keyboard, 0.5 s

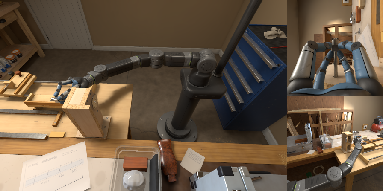R -377 497 400, -56 -9 -82, 59 64 -48, 21, tips 0 -22 145, 21 1 146, 1 15 145, -14 0 145. Camera 1560, 1 76 65, 100 -1 0

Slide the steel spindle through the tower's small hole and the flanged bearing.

> w2 e1 x15
